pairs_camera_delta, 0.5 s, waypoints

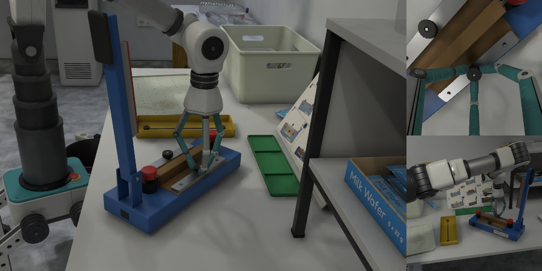R -7 73 973, -4 89 45, 94 19 -28, 19, tips 0 -16 199, 14 8 199, -14 8 200. Base. Camera 1282, 4 -89 -45

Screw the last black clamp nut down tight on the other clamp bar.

position x=+0 y=+0 z=+0 rotation rx=-2.6 ry=+55.1 rz=+28.4 grip=-14 thumb thumb_x=+0 thumb_y=+12 thumb_z=-4 index index_x=-17 index_y=-10 index_z=-6 middle middle_x=+17 middle_y=-12 middle_z=-7 | base forward=+0 left=+0 turn_left=+0.0
